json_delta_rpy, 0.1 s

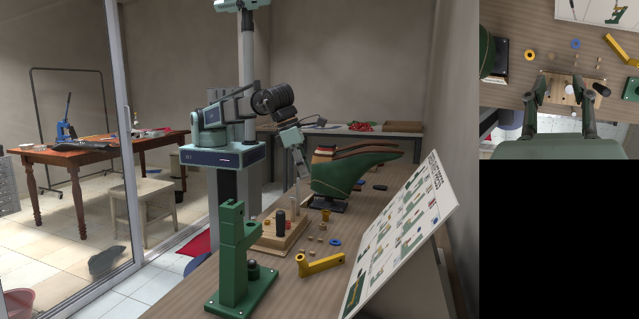R 478 600 184, -3 36 -93, 98 17 4, 45. Base. Camera 1337 843 420, -86 -46 -22, -46 89 -3

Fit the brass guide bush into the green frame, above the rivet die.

{"arm": {"position": {"x": -17.5, "y": 7.4, "z": -9.3}, "rotation": {"roll": -3.2, "pitch": -0.4, "yaw": 0.2}}}
